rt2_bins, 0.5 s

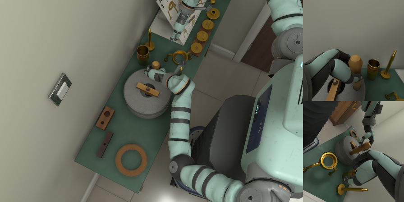R 408 -359 961, 13 -2 -99, 17 99 0, 32, tips 13 17 105, 18 62 106, 3 61 105. L 451 -190 945, 20 -63 -75, -96 -29 -2, 23, tips 13 -20 104, 18 -55 105, 3 -57 105. Camera 309 298 2119, 9 -28 -95, -95 -31 0

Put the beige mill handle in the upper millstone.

0 128 128 128 128 128 128 152 128 128 128 128 128 128 128 128 128 128 128 110 128 128 128 227 128 128 128 128 128 128 128 128 128
